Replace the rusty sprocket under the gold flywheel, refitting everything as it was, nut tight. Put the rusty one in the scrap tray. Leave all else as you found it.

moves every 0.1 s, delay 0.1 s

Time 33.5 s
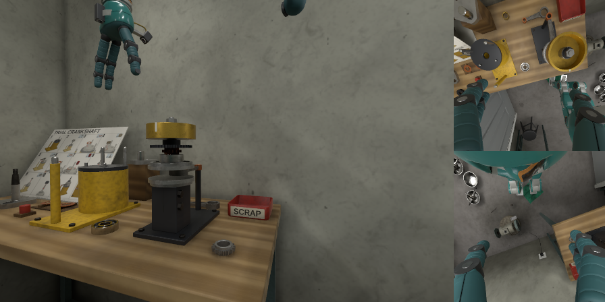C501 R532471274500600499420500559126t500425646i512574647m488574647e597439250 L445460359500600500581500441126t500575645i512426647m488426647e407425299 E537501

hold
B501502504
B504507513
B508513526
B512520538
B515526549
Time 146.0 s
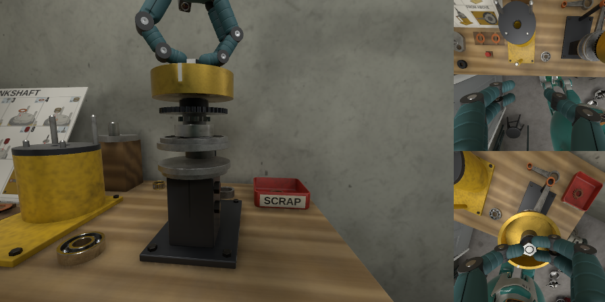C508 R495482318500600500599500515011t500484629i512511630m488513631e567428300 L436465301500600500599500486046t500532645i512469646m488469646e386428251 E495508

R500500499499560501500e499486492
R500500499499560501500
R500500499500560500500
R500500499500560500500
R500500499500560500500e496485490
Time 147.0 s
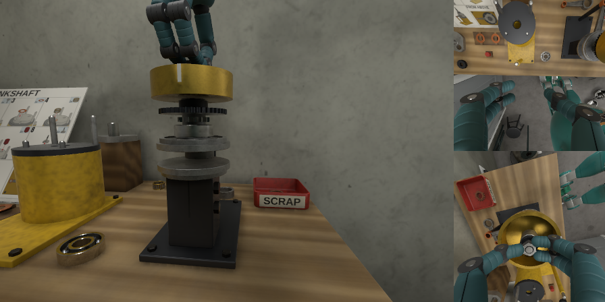C508 R495482317500600499453499412011t500484629i512511630m488513631e564414290 L436465301500600500599500486046t500532645i512469646m488469646e386428251 E495508

R500500500501560500500t500507496i500495498m500494497
R500500500500560500500
R500500501500557500500
R500500501500536501500
R500500501500513500500
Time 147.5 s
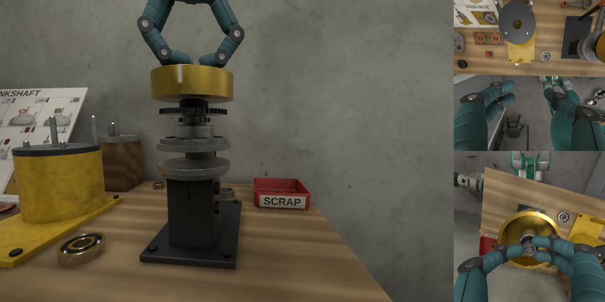C508 R495482317500600500400500497011t500484629i512511631m488513631e560408284 L436465301500600500599500486046t500532645i512469646m488469646e386428251 E495508

R500500501500502500500t500505497i500496498m500494497
Rt500505498m500495498
Rt500504498i500497499m500496498
Rt500501499i500499499m500499499
R500500501500498500500t500499500i500501500m500501500
R500500501500497500500t500498500i500502500m500502500
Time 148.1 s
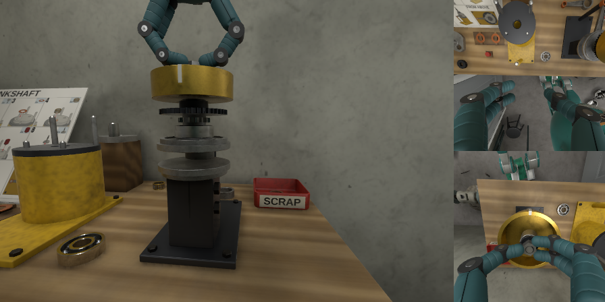C508 R495482317500600500400500501012t500484629i512512631m488513631e560408284 L436465301500600500599500486046t500532645i512469646m488469646e386428251 E495508

R500500500500492500500t500497500i500504500m500504500e503505505
R499500500500474499500t500496500i500505500m500505500
R499501500500455499500t500495500i500509500m500506500e512521520
R500500500500446500500t500498500i500506500
R501500500500444500500t500499500
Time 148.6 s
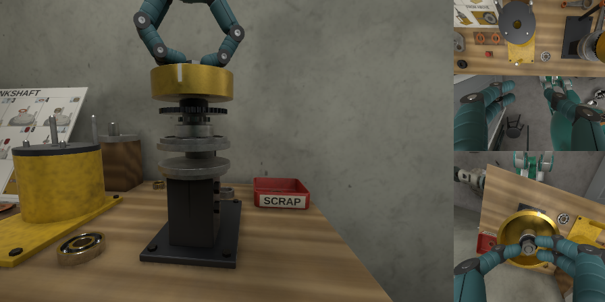C508 R495482317500600500410500455023t500479629i512518631m488519631e564415291 L436465301500600500599500486046t500532645i512469646m488469646e386428251 E495508

R500500500500444499500
R499500500500443499500m500500499
R500500500500444500500
R500500500500444500500
R500500500500444499500
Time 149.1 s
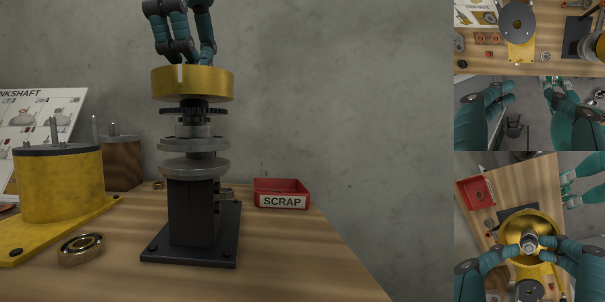C508 R495482317500600500493500400026t500478629i512521631m488520630e567423297 L436465301500600500599500486046t500532645i512469646m488469646e386428251 E495508

R500500500500443499500e501511507
R500500499500444500500
R500500499500444500500
R500501500500444499500e499507504
R500500501500443499500
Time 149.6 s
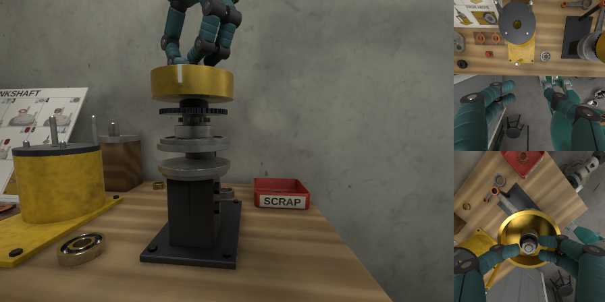C508 R495482317500600500582500443025t500478629i512521631m488520630e567428300 L436465301500600500599500486046t500532645i512469646m488469646e386428251 E495508

R500500500500444500500
R500500500500444500500e501510505
R500500500500443500500
R500500500500444499500
R500500500500444499500
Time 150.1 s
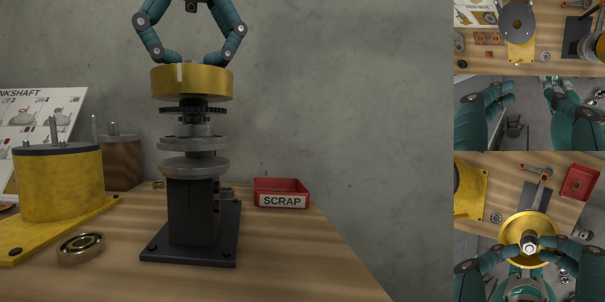C508 R495482317500600500591500542025t500478629i512521631m488520630e567434303 L436465301500600500599500486046t500532645i512469646m488469646e386428251 E495508

R500500500500444500500e500509504
R500500500500444500500
R500500500501443500500
R500501500500443500500
R500500500500443499500e499508503
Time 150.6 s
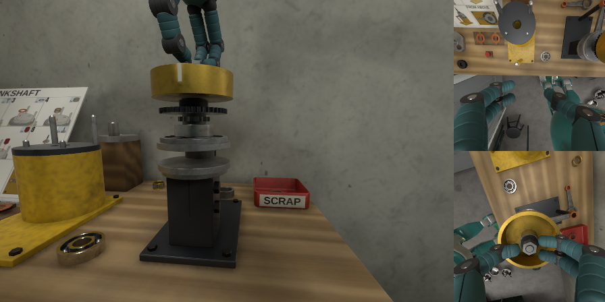C508 R495482317500600500510500600025t500478629i512521631m488520630e567440306 L436464301500600500599500486046t500532645i512469646m488469646e386428251 E495508

R500500500500443499500
R500500500500444500500
R500501500500444500500
R500500500501448499500
R500500500501467500500
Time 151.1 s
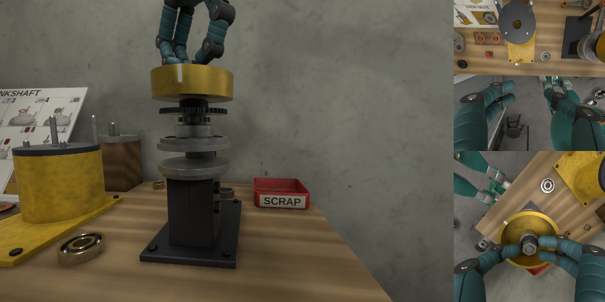C508 R495482317500600500419500559025t500478629i512521631m488520630e566445307 L436465301500600500599500486046t500532645i512469646m488469646e386428251 E495508

R500500500500487500500
R500500500
Re500497499
hold
hold
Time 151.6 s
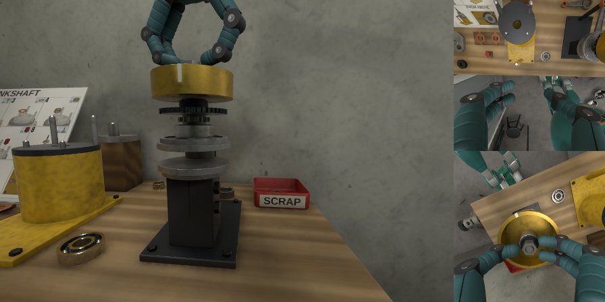C508 R495483317500600500409500542025t500478629i512521631m488520630e566445307 L436465301500600500599500486046t500532645i512469646m488469646e386428251 E495508

R501500500500501500500t500504500i500495499m500496500
Rt500505500i500495500m500495500
R500500500500501500500i500495500
R500500500500501500500t500503500i500495500m500495500
R500500500500502500500t500498500i500495500m500495500
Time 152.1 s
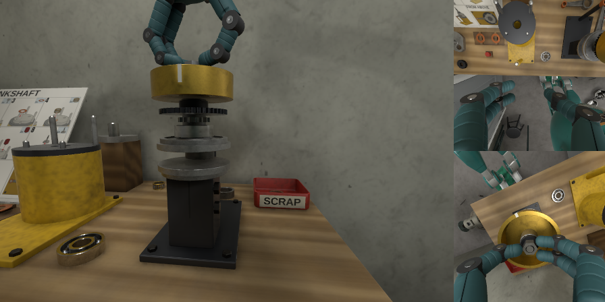C508 R496483317500600500410500543017t500482629i512516631m488516630e566445307 L436465301500600500599500486046t500532645i512469646m488469646e386428251 E495508

R500500500500503500500i500495500m500495500
R500500500500505500500i500498500m500495500
R500500500500511500500t500503499i500499499m500499499
R500500499500530500500t500506498i500497498m500498498e503489496
R501500499500549500500t500508497i500496497m500496497e503480493
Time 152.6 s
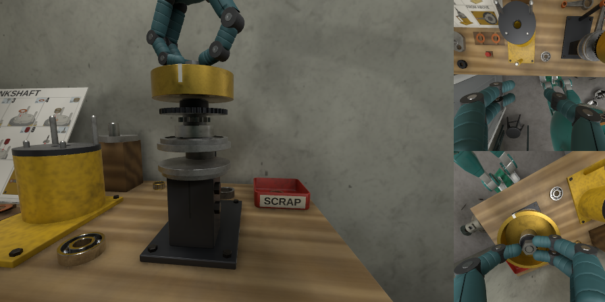C508 R495482318500600500414500551015t500481629i512512631m488512631e566444307 L436465301500600500599500486046t500532645i512469646m488469646e386428251 E495508

R501500500500558501500t500505498i500497498
R501500500500560501500m500494497e504486494
R501500500499560501500i500496498
R501500500499560501500
R501500500500560500500
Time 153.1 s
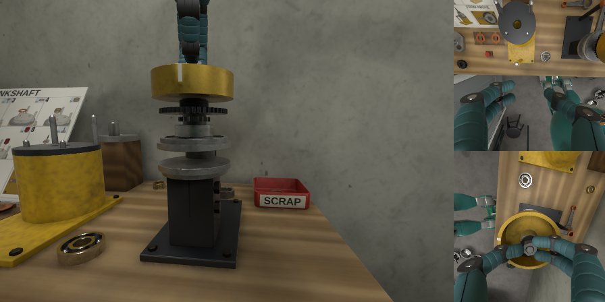C508 R495482317500600500509500600012t500484629i512512630m488514631e568435304 L436465301500600500599500486046t500532645i512469646m488469646e386428251 E495508

R501500499500560500500e500485493
R501500499500561500500
R501500499500560501500
R501500499500559501500
R501499499500559501500
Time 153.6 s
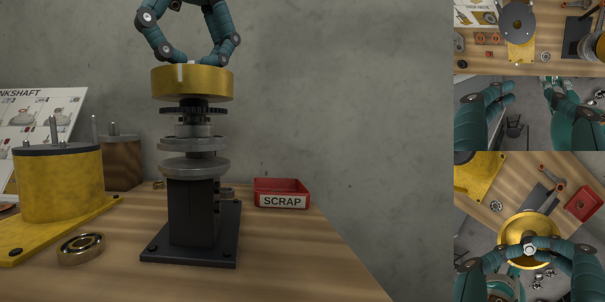C508 R495482318500600500593500537012t500483629i512511630m488513630e568429301 L436465301500600500599500486046t500532645i512469646m488469646e386428251 E495508

R500499498500559500500
R500500498500559500500t500506497i500495498m500493497
R500500499500560501500
R500500499500560501500
R500500499500560500500e497486491
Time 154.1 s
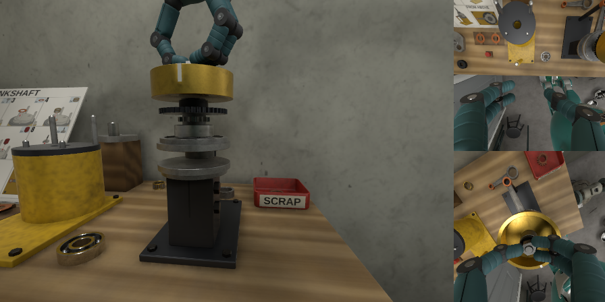C508 R495482317500600500575500434012t500483629i512511630m488513631e567423297 L436465301500600500599500486046t500532645i512469646m488469646e386428251 E495508

R499500499500560500500
R499500500500560501500
R500500500500559501500e496485489
R500500500500559500500
R500500500500561500500
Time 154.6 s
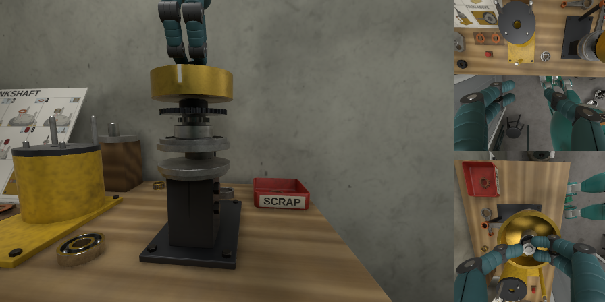C508 R495483317500600500476500403012t500483629i512510630m488513631e564416292 L436465301500600500599500486046t500532645i512469646m488469646e386428251 E495508

R500500500500560501500
R500500500501560500500
R501500501500560500500e490484484
R501500501500558500500
R501499501500538500500
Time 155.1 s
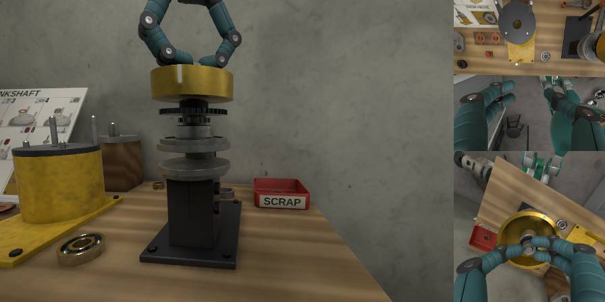C508 R495483317500600500405500468012t500483629i512510630m488513631e561410286 L436465301500600500599500486046t500532645i512469646m488469646e386428251 E495508

R501499501500515500500
hold
hold
Rt500505498i500497498m500494497
R501500500501498500500t500502499i500499499m500498499
R501500500500496500500t500499500i500501500m500501500
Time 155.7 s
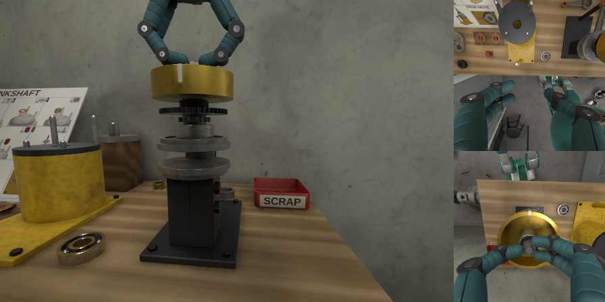C508 R495482317500600500400500502012t500483629i512511631m488513631e559407284 L436465301500600500599500486046t500532645i512469646m488469646e386428251 E495508

R501500500500491500500t500498500i500502500m500502500e506507508
R500500500500473500500t500496500i500503500m500503500e511515516
R500500500500453500500t500495500i500504500m500504500e514523522
R500500500500443499500t500495500i500508500m500506500
R500500500500441499500t500498500
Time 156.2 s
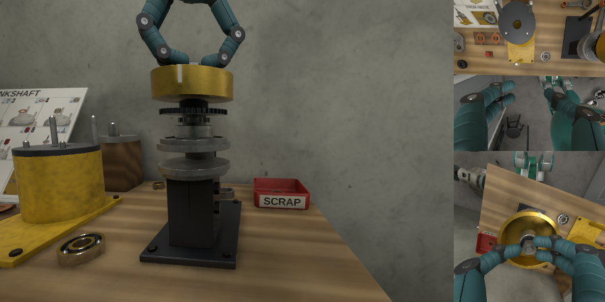C508 R495482317500600500411500454020t500479629i512514631m488517631e564415291 L436465301500600500599500486046t500532645i512469646m488469646e386428251 E495508

R500500500500440500500m500503499
R500500500500440500500t500501500
R500500500500442499500
R500500500500441499500
R499501500500441499500e502512508
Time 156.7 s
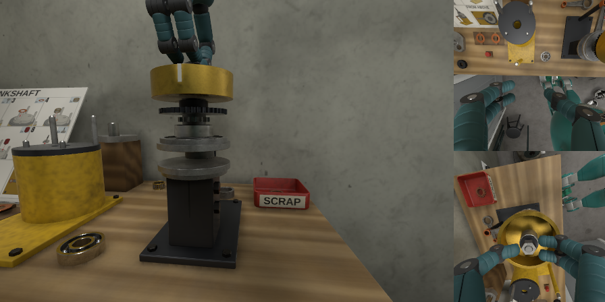C508 R495482317500600500489500401026t500478629i512520631m488521631e567422296 L436465301500600500599500486046t500532645i512469646m488469646e386428251 E495508

R500500500500441499500
R500500500500441500500
R500501500500441500500e501511506
R500500500500440499500e500506503
R500500499500440499500
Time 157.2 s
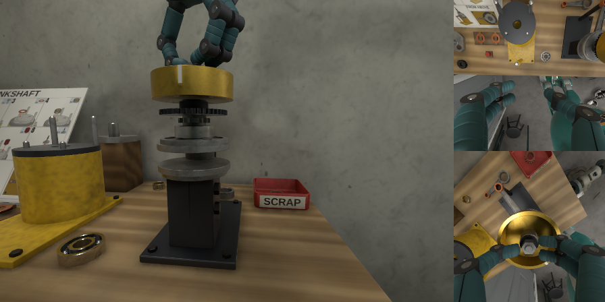C508 R495482317500600500589500454025t500478629i512520631m488521630e567429301 L436465301500600500599500486046t500532645i512469646m488469646e386428251 E495508

R500500500500440500500
R500500500500440500500e500510505
R500500500500441499500
R500500500500445499500
R500500500500465500500
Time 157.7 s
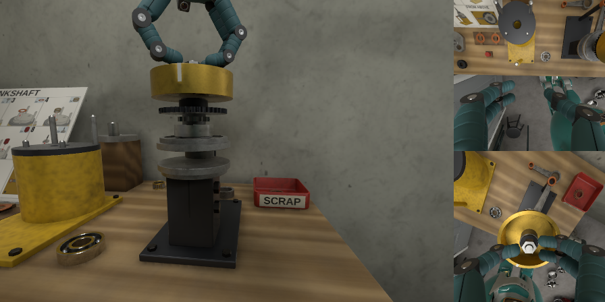C508 R495482317500600500582500558025t500478629i512520631m488521630e567435304 L436465301500600500599500486046t500532645i512469646m488469646e386428251 E495508

hold
R500500500500498500500
hold
hold
hold
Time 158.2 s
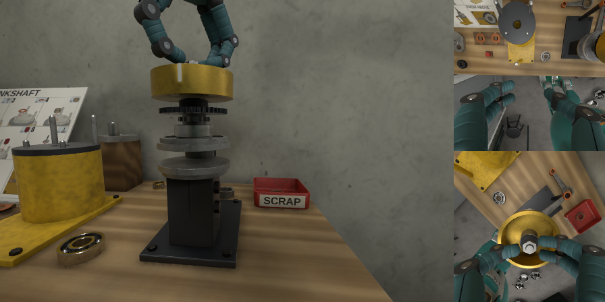C508 R495482317500600500568500573025t500478629i512520631m488521630e567435304 L436465301500600500599500486046t500532645i512469646m488469646e386428251 E495508

hold
R501500501t500505500i500495500m500495500
R501500502
Rt500505500i500495500m500495500
Rt500498500i500495500m500495500
Rt500498500i500495500m500495500
Ri500495500m500495500
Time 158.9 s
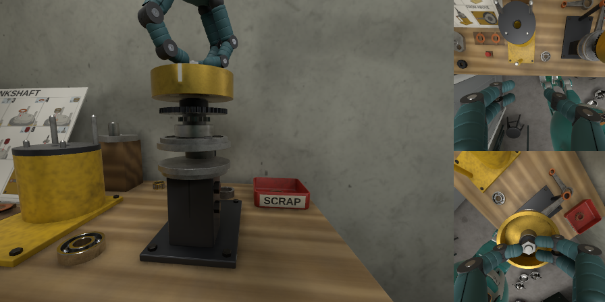C508 R496482318500600500568500573016t500481629i512514631m488515631e567435304 L436465301500600500599500486046t500532645i512469646m488469646e386428251 E495508

Ri500495500m500495500
Ri500495500m500495500
Ri500499500m500495500
Rt500510496i500494496m500494497
Rt500519489i500487491m500488491
Rt500524484i500482487m500483487
R499500500500502500500t500520487i500484489m500485489
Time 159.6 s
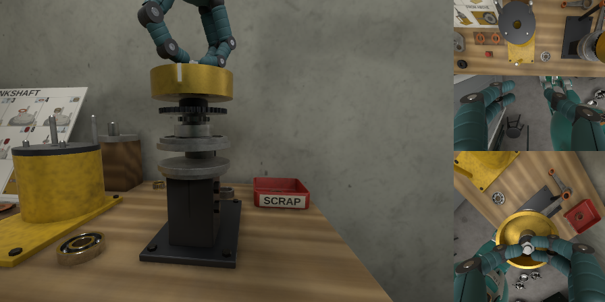C508 R496482318500600500568500573011t500483629i512510631m488510631e568435304 L436465301500600500599500486046t500532645i512469646m488469646e386428251 E495508

R500500500500505500500t500518490i500484491m500485491
R500501500500512500500t500518489i500483490m500484490
R500501500500521500500t500519488i500482489m500483489
R500502499500531500500t500520487i500481488m500482488
R500503499500539501500t500522485i500480486m500480486e501491496
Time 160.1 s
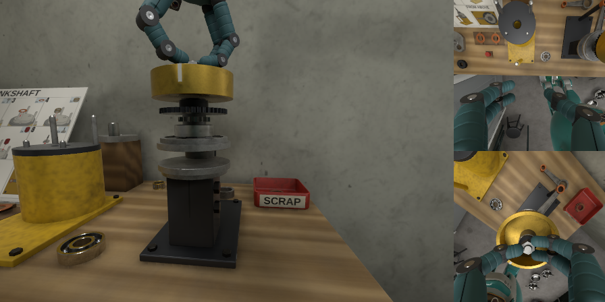C508 R496482318500600500583500555010t500483629i512510631m488510631e567435304 L436465301500600500599500486046t500532645i512469646m488469646e386428251 E495508

R500503499500545501500t500523484i500479485m500480485
R500504499500549500500
R499504499499551500500
R499504499499552500500e499489494
R499504499500551501500
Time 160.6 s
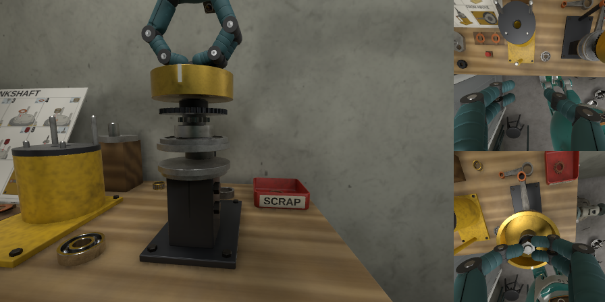C508 R496482317500600500593500464010t500483629i512510631m488510631e568429300 L436465301500600500599500486046t500532645i512469646m488469646e385428251 E495508

R499504499500551500500
R499504499500548500500
R499504500500544500500
R499504500500539501500
R499504500499535501500e498492495
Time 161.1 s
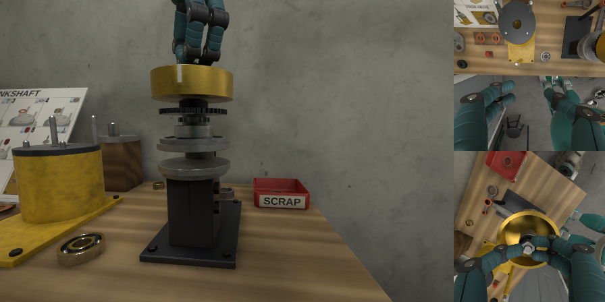C508 R495482317500600501536500407010t500483629i512510631m488510631e567424298 L436465301500600500599500486046t500532645i512469646m488469646e386428251 E495508

R499504500499530500500
R499504500500525500500
R499504500500521500500
R499504500500518500500
R499504500500516500500
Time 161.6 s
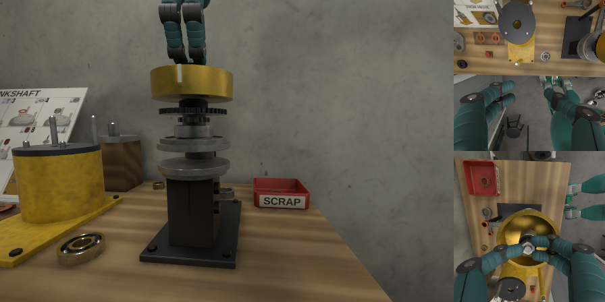C508 R495482317500600500493500400010t500483629i512510631m488510631e566420295 L436465301500600500599500486046t500532645i512469646m488469646e386428251 E495508

R499504500500513500500
R499504500499508500500i500480486m500479484
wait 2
R499502500500501500500t500513493i500489494m500488493
R499501500t500499500i500499500m500499500
Rt500498500i500501500m500501500
Rt500497500i500503500m500503500
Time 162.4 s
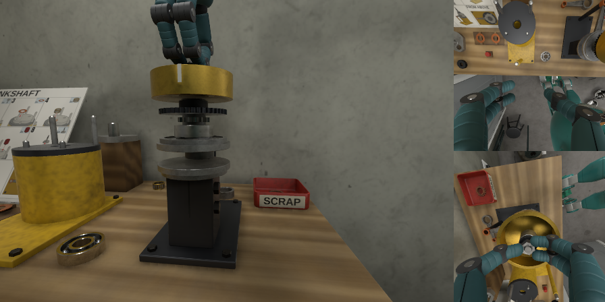C508 R495482317500600500481500402011t500482630i512509631m488511632e566420295 L436465301500600500599500486046t500532645i512469646m488469646e386428251 E495508

Rt500496500i500505500m500504500
R499500500t500493500i500511500m500510500
R499494500t500486499i500520498m500516499
R500486500t500492500i500515499m500513499
R501474499t500496500i500509500
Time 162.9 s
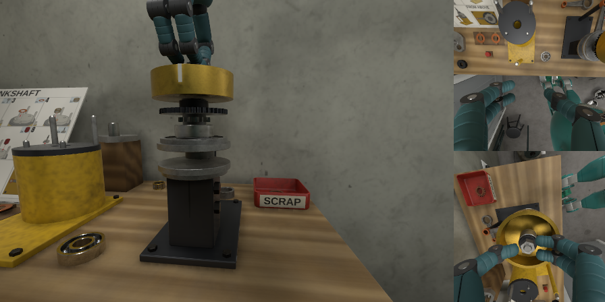C508 R495482317500600500480500402028t500474630i512520631m488520631e566419295 L436465301500600500599500486046t500532645i512469646m488469646e386428251 E495508

R503467497
R509469488t500501500
R517477478t500501500e520493493
R527485465i500499500e533498494
R535493456e541502494
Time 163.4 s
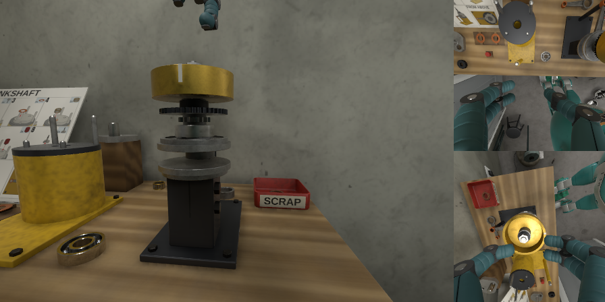C508 R500467310500600500481500402041t500470629i512529631m488528631e574415290 L436465301500600500599500486046t500532645i512469646m488469646e386428251 E495508

R539495451e543501489
R539495451e541504489
R535496455e535504488
R529497462e528502487
R521497473e519503492
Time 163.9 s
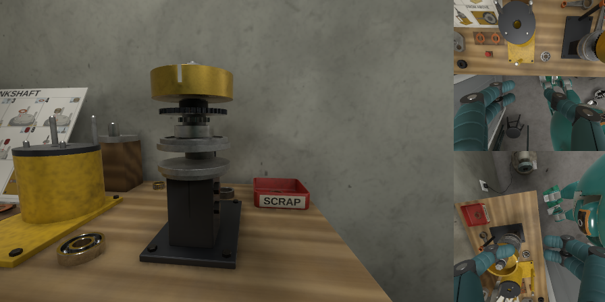C508 R518464288500600501481501402040t500471629i512528631m488528631e592416286 L436465301500600500599500486046t500532645i512469646m488469646e386428251 E495508

R513498484e510507500
R505500493e503505503
R501501498
hold
hold
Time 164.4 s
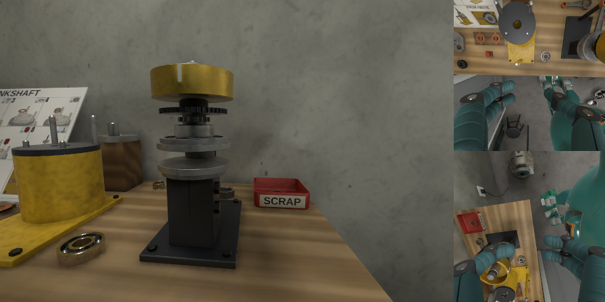C508 R525463279500600500481500402040t500471629i512528631m488528631e598418284 L436465301500600500599500486046t500532645i512469646m488469646e386428251 E495508

hold
hold
hold
hold
hold
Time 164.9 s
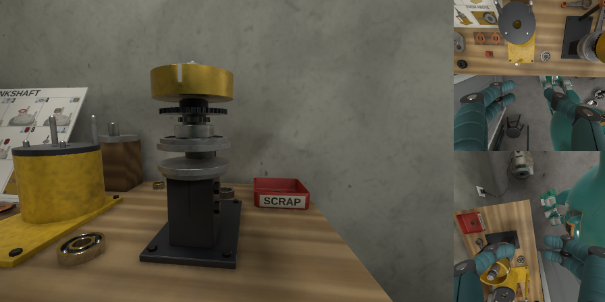C508 R524463279500600500481500402040t500471629i512528631m488528631e597418284 L436465301500600500599500486046t500532645i512469646m488469646e386428251 E495508

hold
hold
hold
hold
hold
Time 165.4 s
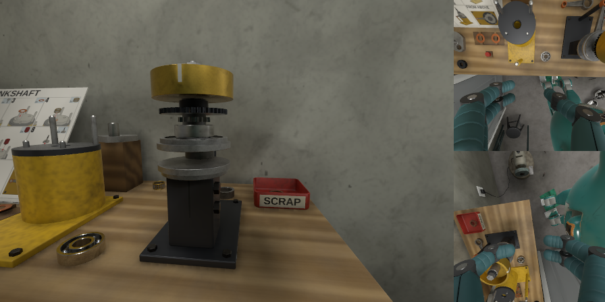C508 R524463279500600500481500402040t500471629i512528631m488528631e597418284 L436465301500600500599500486046t500532645i512469646m488469646e386428251 E495508

done
